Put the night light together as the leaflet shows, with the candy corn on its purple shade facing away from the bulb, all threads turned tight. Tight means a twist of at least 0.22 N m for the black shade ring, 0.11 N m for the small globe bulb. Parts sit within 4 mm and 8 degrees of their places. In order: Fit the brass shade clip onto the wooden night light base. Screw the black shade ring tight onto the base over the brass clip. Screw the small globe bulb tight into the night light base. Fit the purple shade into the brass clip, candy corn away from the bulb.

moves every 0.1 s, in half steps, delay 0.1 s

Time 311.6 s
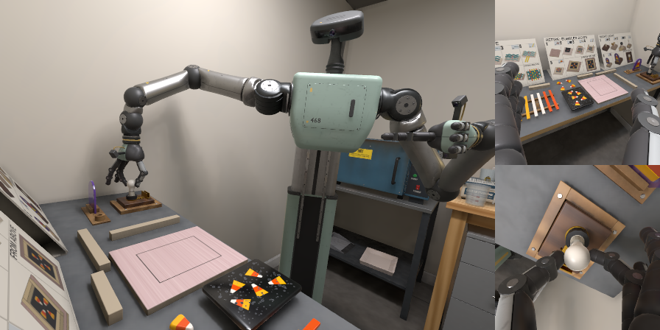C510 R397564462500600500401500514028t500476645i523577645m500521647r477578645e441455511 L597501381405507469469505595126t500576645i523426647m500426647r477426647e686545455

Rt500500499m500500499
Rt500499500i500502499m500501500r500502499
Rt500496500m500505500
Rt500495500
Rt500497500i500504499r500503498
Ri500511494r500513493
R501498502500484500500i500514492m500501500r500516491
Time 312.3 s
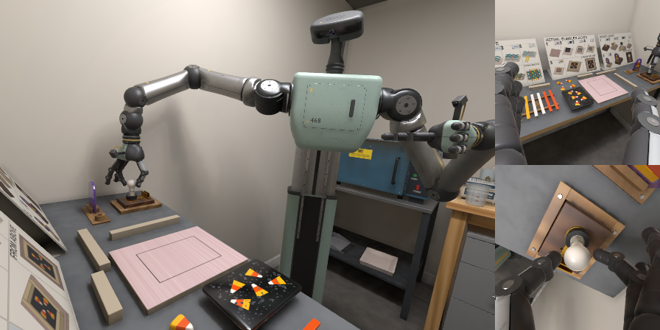C510 R397564462500600500401500514038t500471644i523580644m500527646r477580644e441455511 L598501381405507469469505595126t500576645i523426647m500426647r477426647e686545455

R501498502500452500500i500513491r500514491
R503498501501422502500i500511492r500510492
R503496501501402502500i500508494r500507494
R503496503500394500500r500507494
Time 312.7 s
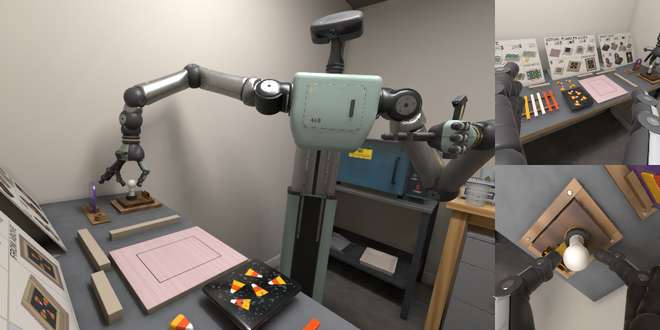C510 R397564462500600500402500481039t500471644i523595635m500527646r477596635e441454510 L597501381405507469469505595126t500576645i523426647m500426647r477426647e686545455

R501496502500392500500i500504497r500504496
R501498502499390503500i500503498r500503497
R501498502499390503500t500499500
R503498501500390500500i500501499
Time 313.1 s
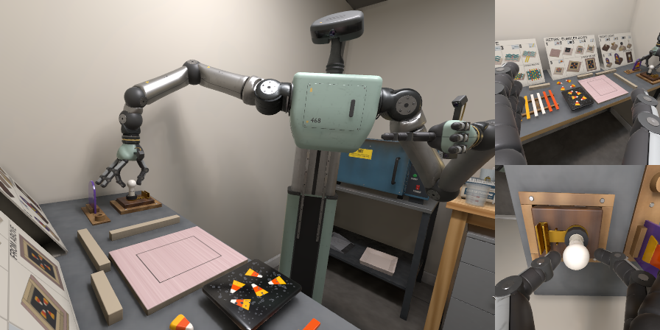C510 R397564462500600500446500416039t500471644i523601630m500527646r477601630e441450508 L597501381405507469469505595126t500576645i523426647m500426647r477426647e686545455

R504498501500392500500
R503498501501392502500
R503496501501390502500
R503496503500388500500
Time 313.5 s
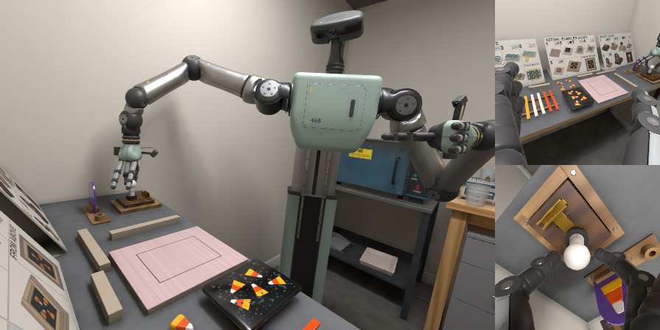C510 R397564462500600500525500403039t500470644i523602629m500527646r477602629e441447504 L597501381405507469469505595126t500576645i523426647m500426647r477426647e686545455

R503498501498390501500
R503498501498390501500
R503496501499392503500
R501498504499390503500
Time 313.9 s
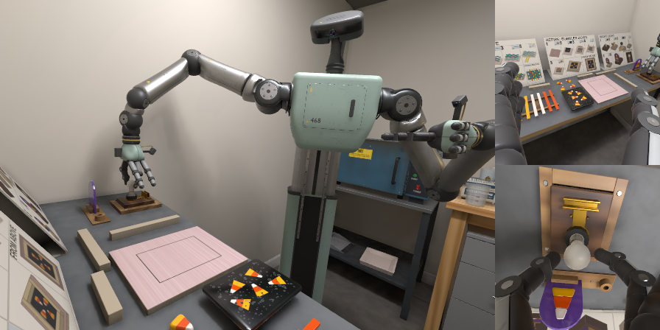C510 R397564462500600500588500453039t500470644i523602629m500527646r477602629e442442500 L597501381405507469469505595126t500576645i523426647m500426647r477426647e686545455

R501498504501390502500
R503496501500390500500
R503498501500390500500
R503498501498392501500
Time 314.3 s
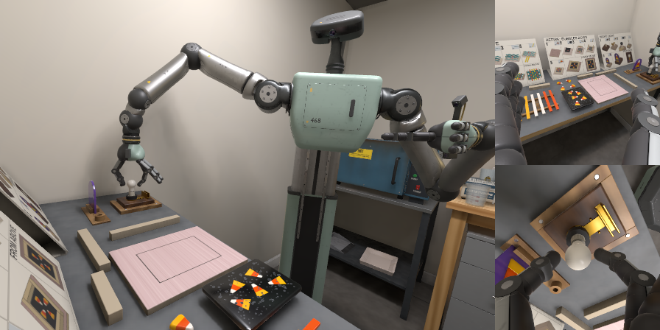C510 R397564462500600500594500534039t500470644i523602629m500527646r477602629e442438495 L598501381405507469469505595126t500576645i523426647m500426647r477426647e686545455

R503498501498392501500
R501496504499390503500
R501496504499388503500
R503496503500390500500
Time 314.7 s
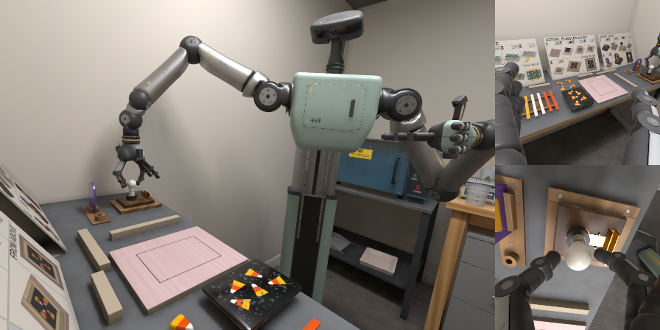C510 R397564462500600500539500592039t500470644i523602629m500527646r477602629e444434488 L597501381405507469469505595126t500576645i523426647m500426647r477426647e686545455

R503498501500392500500
R501498502498390501500
R503498501498390501500
R503496501499392503500
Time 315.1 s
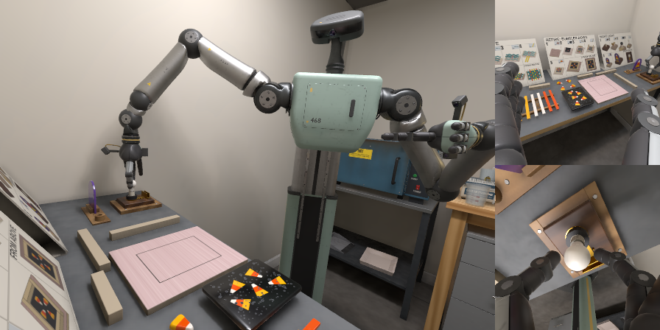C510 R397564462501600500458500591039t500470644i523602629m500527646r477602629e445431479 L597501381405507469469505595126t500576645i523426647m500426647r477426647e686545455

R503498501499390503500
R501498502500396500500
R501498504500412500500
R503496501498438501500t500502500m500497500
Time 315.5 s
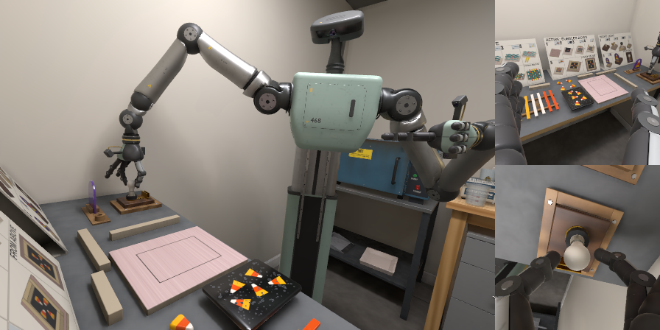C510 R397564462500600500405500533039t500470644i523602629m500527646r477602629e446430470 L598501381405507469469505595126t500576645i523426647m500426647r477426647e686545455

R503498501498472501500t500506500m500495500
R503498503500494500500t500509500
Rt500504500m500496500
Rt500499500m500496500
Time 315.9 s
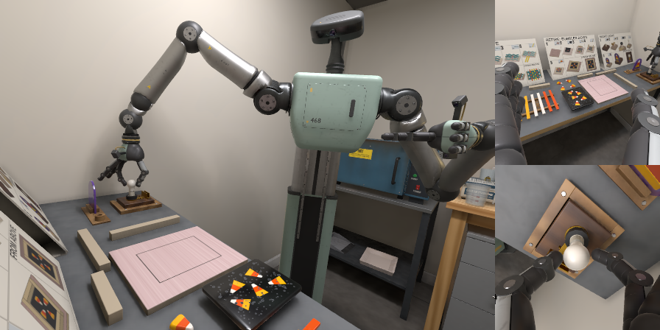C510 R397564462500600500400500505031t500474644i523602629m500524646r477602629e447430467 L598501381405507469469505595126t500576645i523426647m500426647r477426647e686545455

Rm500495500
Rt500504499i500499501m500495498
Rt500511497i500496504m500486495r500495504
Rt500517495i500494505m500477491r500494505
Rt500517494i500494505m500476490r500494505
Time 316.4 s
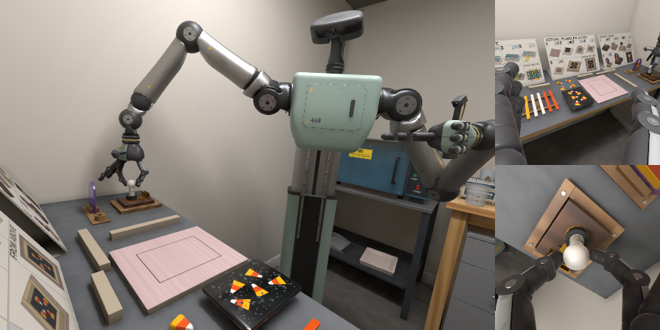C510 R396564462500600500400500505027t500475644i523602630m500520646r477601630e447430467 L597501381405507469469505595126t500576645i523426647m500426647r477426647e686545455

R503496501500518500500t500517495i500494505m500476490r500494505
R501496502500548500500i500494505r500494505
R501496502500576500500i500493505r500493505
R501496502500596500500r500493504
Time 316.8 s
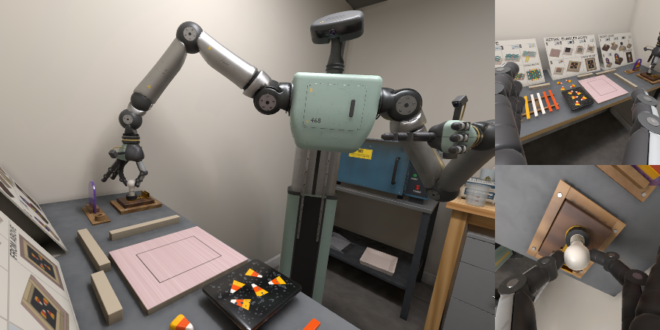C510 R397564462501600500402501522025t500477644i523595636m500520646r477594636e447430469 L597501381405507469469505595126t500576645i523426647m500426647r477426647e686545455

R501496502500604500500r500494504
R501498502501610502500t500517494i500496502r500493504
R503496501503610501500i500495503r500493504
R503496501502610499500i500495503r500496502
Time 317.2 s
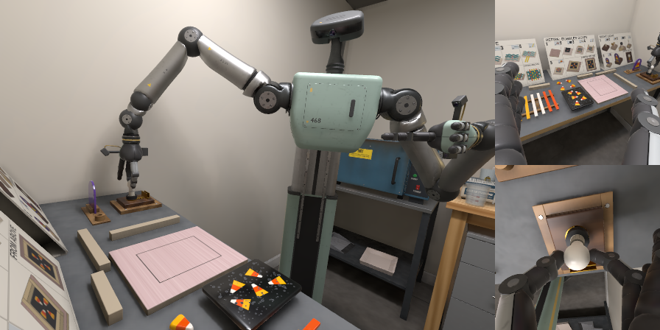C510 R397564462500600500445501583025t500477645i523588640m500520646r477586641e445431478 L598501381405507469469505595126t500576645i523426647m500426647r477426647e686545455

R501498502500610500500i500495503r500497501
R501496502500608500500
R501496502500610500500t500516494i500498501r500497501
R501498502502608499500
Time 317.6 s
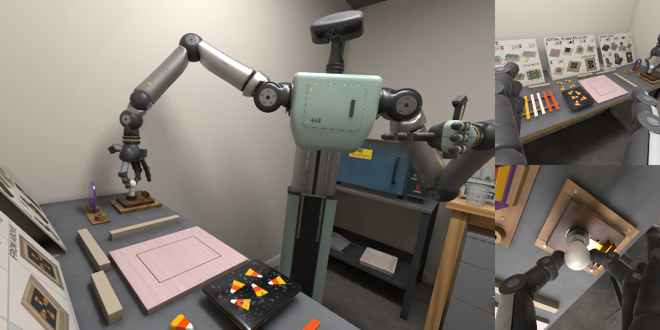C510 R397564462500600500524500597025t500477645i523583643m500520646r477581644e444433487 L598501381405507469469505595126t500576645i523426647m500426647r477426647e686545455

R501498502502610499500
R501496502500610500500
R501496502500610500500
R503498501500608500500
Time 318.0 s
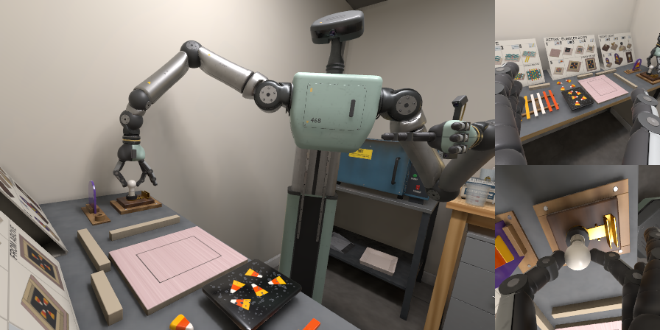C510 R397564462500600500587500549025t500478644i523582644m500521646r477579644e443437495 L598501381405507469469505595126t500576645i523426647m500426647r477426647e686545455

R503498501501608497500
R503496501499610498500
R501498502500608500500
R500498500500608500500
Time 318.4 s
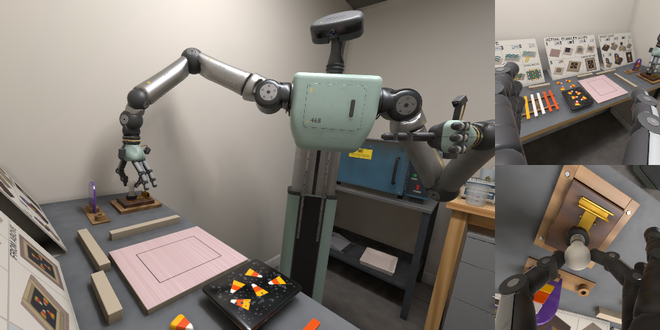C510 R397564462500600500595500469025t500478644i523582644m500521646r477579644e442442500 L597501381405507469469505595126t500576645i523426647m500426647r477426647e686545455

R502498499499610498500
R500498500499610498500
R500498500499610498500
R500498500500610500500
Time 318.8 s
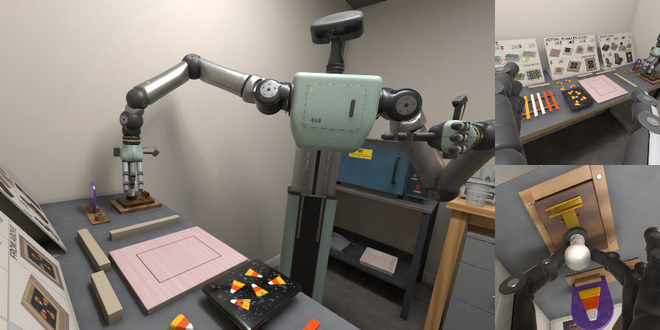C510 R397564462500600500542500409025t500478644i523582644m500521646r477579644e441447504 L598501381405507469469505595126t500576645i523426647m500426647r477426647e686545455

R500498500500608500500
R500498500499610498500
R500498500497610499500
R500498500498610501500
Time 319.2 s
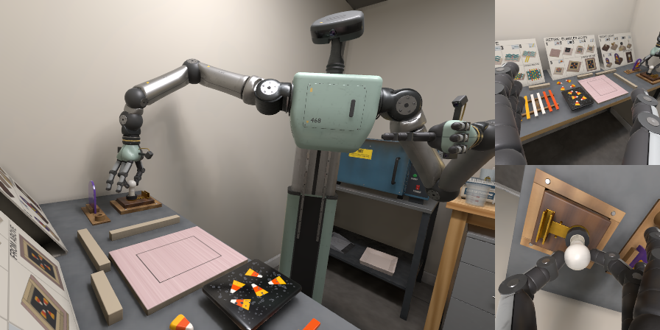C510 R397564462500600501462501408025t500477644i523582644m500520646r477579644e441451507 L598501381405507469469505595126t500576645i523426647m500426647r477426647e686545455

R500498500500608500500
R500498500500610500500
R500498500500602500500
R501498502498588501500
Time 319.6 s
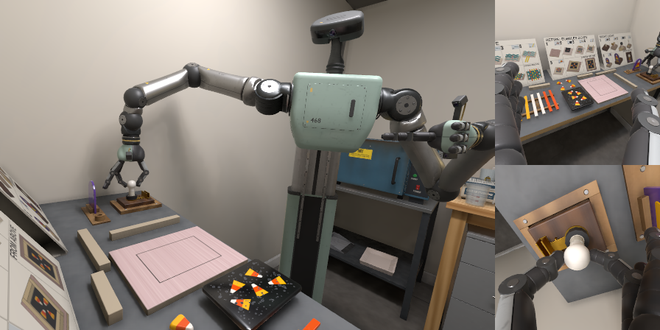C510 R397565462500600501406501466025t500477644i523582644m500520646r477579644e440454509 L598501381405507469469505595126t500576645i523426647m500426647r477426647e686545455

R501498502498562501500
R500498500500528500500
hold
hold
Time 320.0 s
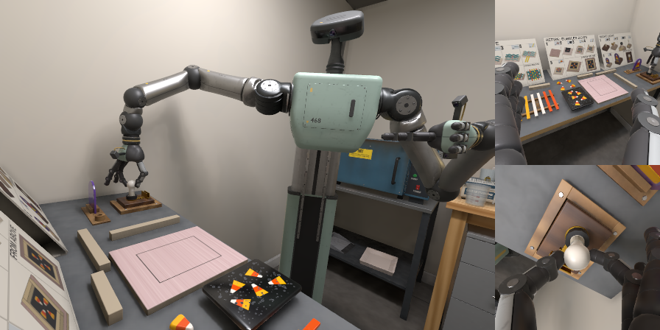C510 R397565462501600500401501512025t500477644i523582644m500520646r477579644e440456510 L598501381405507469469505595126t500576645i523426647m500426647r477426647e686545455

Rt500513496i500499500m500481493r500499501
Rt500504499i500499500m500493498r500499500
Rt500499500i500501500m500501500r500500499
Ri500501500r500501500
Rm500501500r500501500
Rt500500499m500501500
Rt500498500m500503500
Rt500495500i500507496m500505500r500508496
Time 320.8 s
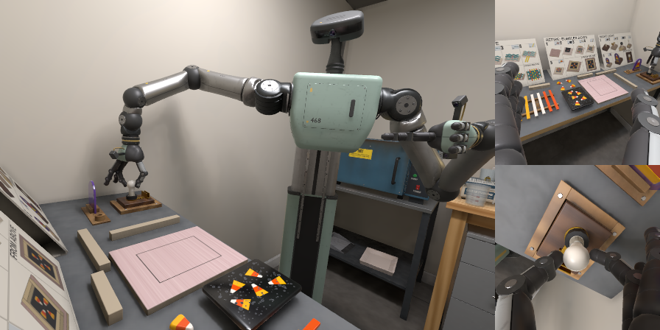C510 R397565462500600500401500512030t500474645i523582644m500522647r477579645e440456510 L597501381405507469469505595126t500576645i523426647m500426647r477426647e686545455

Rt500494500i500513491m500505500r500514492
Rt500496500i500514490r500514492
R503498503500496500500t500499500i500513490r500513491
R503496503500470500500i500509493r500511492
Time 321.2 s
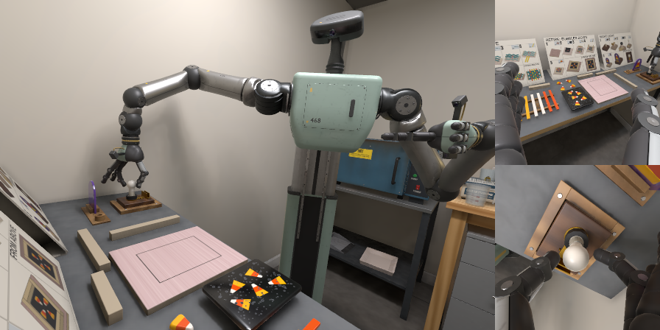C510 R397565462500600500401500511040t500469645i523594636m500527647r477593637e440456510 L597501381405507469469505595126t500576645i523426647m500426647r477426647e686545455

R503496501498440501500i500506495
R503498501499414503500r500505496
R503498501501400502500i500502498
R503498501501396502500
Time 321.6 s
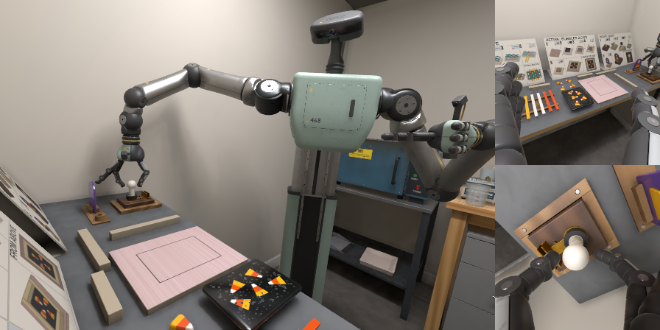C510 R397565462500600500408500462040t500470645i523601630m500528647r477602630e441454509 L597501381405507469469505595126t500576645i523426647m500426647r477426647e686545455

R502496499500398500500
R503496503500408500500
R503496501498424501500t500501500m500498500
R503498503500456500500t500505500m500495500
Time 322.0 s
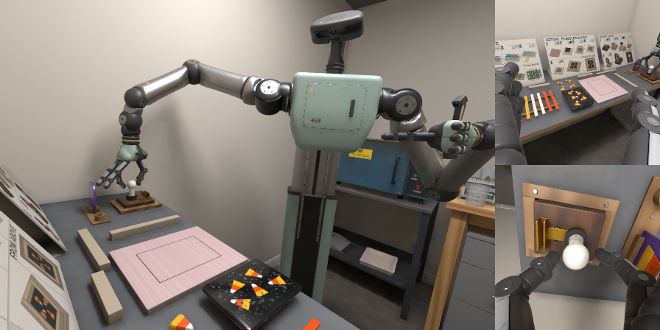C510 R397564462500600500455500411040t500470645i523602629m500528647r477602629e441451507 L597501381405507469469505595126t500576645i523426647m500426647r477426647e686545455

R503498501500486500500t500508500
Rt500509500m500495500
Rt500504500m500495500
Rt500500501m500498500
